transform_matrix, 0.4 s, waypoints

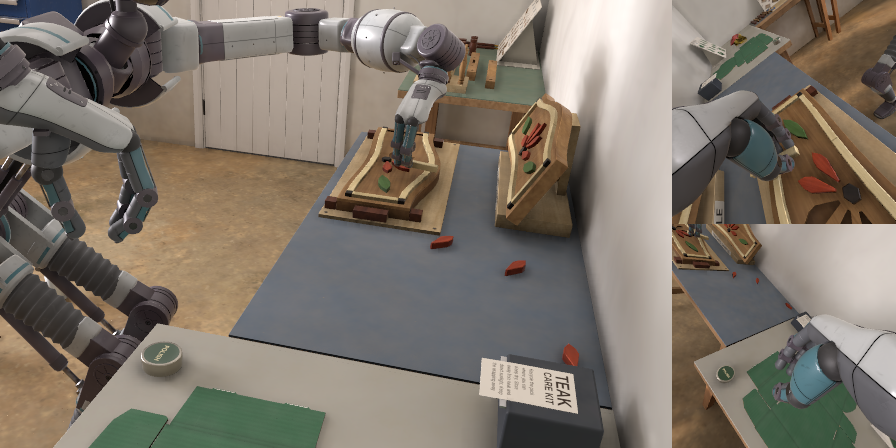R 401 -640 273, 0 1 -100, 94 35 0, 23, tips 21 36 154, 34 79 155, 9 80 155. L 725 172 85, -3 0 -100, 22 98 0, 9, tips 21 -42 154, 33 -71 155, 9 -72 154. Camera 721 -1272 609, -9 89 -44, 99 13 6
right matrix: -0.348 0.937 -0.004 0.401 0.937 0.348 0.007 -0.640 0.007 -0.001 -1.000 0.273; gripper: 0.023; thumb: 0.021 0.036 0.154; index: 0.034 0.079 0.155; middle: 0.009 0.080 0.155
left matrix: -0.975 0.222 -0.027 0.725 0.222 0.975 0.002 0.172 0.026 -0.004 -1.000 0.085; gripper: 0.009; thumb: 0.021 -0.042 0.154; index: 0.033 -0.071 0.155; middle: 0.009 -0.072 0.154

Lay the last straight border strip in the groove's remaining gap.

right matrix: -0.348 0.937 -0.005 0.401 0.937 0.348 0.005 -0.640 0.007 -0.003 -1.000 0.273
left matrix: -0.985 0.161 -0.060 0.685 0.161 0.987 0.006 0.316 0.060 -0.003 -0.998 0.084; gripper: 0.000; thumb: 0.022 -0.050 0.151; index: 0.033 -0.067 0.154; middle: 0.009 -0.070 0.153
